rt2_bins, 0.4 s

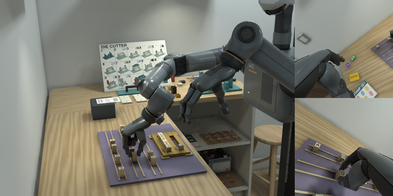R 635 18 865, 0 0 -100, 94 -34 0, 4, tips 16 32 123, 25 60 125, 6 44 70, -13 40 62. L 504 337 1111, 0 0 -100, -100 0 0, 96, tips 17 13 122, 29 -106 123, 6 -107 125, -18 -107 121. Camera 875 1169 1449, -24 -92 -31, -96 26 -4

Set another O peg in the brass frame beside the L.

0 103 124 159 128 128 128 254 128 128 128 128 128 128 128 128 126 128 129 127 128 128 128 128 128 128 0 128 128 128 128 128 128 128 128 128 128 128 128
